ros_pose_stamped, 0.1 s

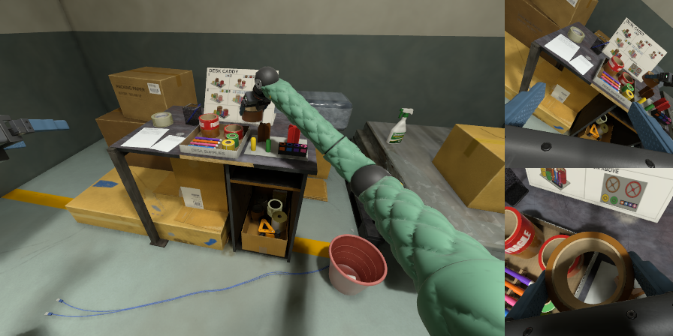R 1049 -141 152, 61 17 -78, 27 -96 0, 96. L 603 386 288, 90 -21 -38, -8 -94 33, 110. Base. Camera 148 -10 486, 80 -12 -59, -14 -99 0
right_pose: {position: {x: 1.0487, y: -0.1413, z: 0.1519}, orientation: {x: -0.934, y: -0.127, z: -0.332, w: 0.046}}
right_gripper: {position: 0.0960}
left_pose: {position: {x: 0.6029, y: 0.3858, z: 0.2880}, orientation: {x: 0.828, y: 0.054, z: 0.534, w: 0.162}}
left_gripper: {position: 0.1100}
base: {forward: 0.0000, left: 0.0000, turn_left: 0.000}

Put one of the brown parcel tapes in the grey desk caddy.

right_pose: {position: {x: 1.0299, y: -0.1801, z: 0.1583}, orientation: {x: -0.934, y: -0.127, z: -0.330, w: 0.046}}
right_gripper: {position: 0.0860}
left_pose: {position: {x: 0.6030, y: 0.3858, z: 0.2879}, orientation: {x: 0.828, y: 0.054, z: 0.534, w: 0.161}}
